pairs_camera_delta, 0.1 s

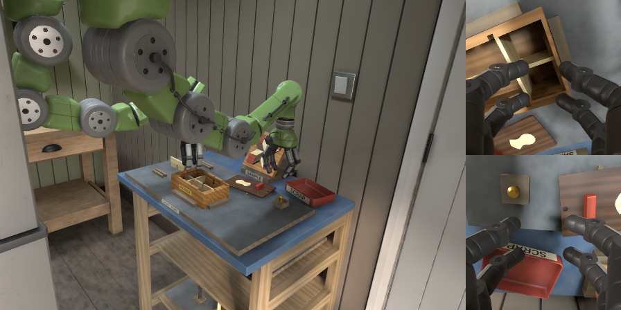R 157 53 1107, -5 94 35, -75 -27 61, 41, tips 18 -29 147, 18 29 147, -18 29 147, -18 -29 147. L -145 31 1155, -5 94 34, -35 -33 87, 28, tips 19 22 147, 18 -22 147, -18 -22 147, -18 22 146. Base. Camera 1347, 5 -94 -35

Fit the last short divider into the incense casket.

R: position x=+0 y=+0 z=+1 grip=+1 thumb thumb_x=+0 thumb_y=+0 thumb_z=-1 index index_x=+0 index_y=+0 index_z=+0 middle middle_x=+0 middle_y=+0 middle_z=+0 ring ring_x=+0 ring_y=+0 ring_z=+0 | L: position x=-20 y=-16 z=+39 rotation rx=-0.5 ry=+15.5 rz=+5.5 grip=+1 thumb thumb_x=+0 thumb_y=+1 thumb_z=+0 index index_x=+0 index_y=-1 index_z=+0 middle middle_x=+0 middle_y=+0 middle_z=+0 ring ring_x=+0 ring_y=+1 ring_z=+0 | base forward=+0 left=+0 turn_left=+0.0
